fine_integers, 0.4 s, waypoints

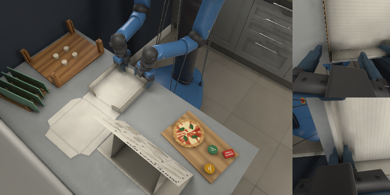R 450 -80 24, -8 0 -100, 100 2 -8, 13. L 467 76 58, 2 -21 -98, -16 -97 20, 94. Base. Camera 1082 635 1109, -42 -37 -83, -64 76 -1
44971,-7960,2441,-21547,-22076,864,1350,46720,7553,5761,29269,-2292,542,9400,0,0,0

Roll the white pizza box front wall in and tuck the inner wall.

45099,-7937,2438,-21794,-22323,349,0,46720,7553,5361,29214,-2322,656,9400,-3,15,-1
